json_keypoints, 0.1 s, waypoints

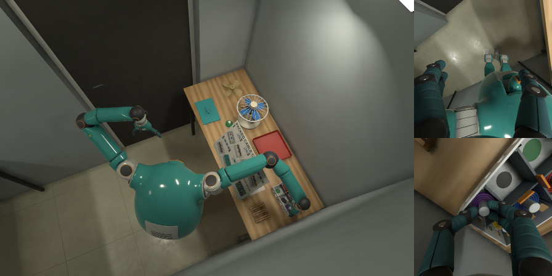R 62 -731 47, 4 -1 -100, 99 -17 4, 16, tips 0 -17 145, 12 15 146, -12 16 147. L 277 180 348, -1 0 -100, 0 -100 0, 126, tips 0 75 145, 12 -74 147, -12 -74 147. Base. Camera -266 -241 1681, 40 6 -92, 17 -99 1
{"right": {"points": [57.2, -729.2, 167.2, 44.3, -727.7, 46.6, 79.5, -733.6, 48.1], "thumb": [0.0, -17.2, 145.2], "index": [11.5, 15.0, 146.0], "middle": [-11.5, 16.3, 146.8]}, "left": {"points": [277.5, 180.2, 467.8, 276.8, 106.7, 348.1, 276.7, 252.8, 347.5], "thumb": [0.0, 75.1, 145.4], "index": [11.5, -74.1, 146.5], "middle": [-11.5, -74.1, 146.5]}, "base": [0.0, 0.0, 0.000]}

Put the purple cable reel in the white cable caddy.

{"right": {"points": [57.1, -729.8, 167.0, 42.4, -727.5, 46.3, 81.1, -733.8, 47.9], "thumb": [0.0, -18.4, 145.4], "index": [11.5, 18.4, 146.0], "middle": [-11.5, 17.1, 146.9]}, "left": {"points": [276.8, 179.7, 467.7, 276.9, 106.5, 347.8, 276.7, 252.6, 347.6]}, "base": [-0.3, -0.2, -0.001]}
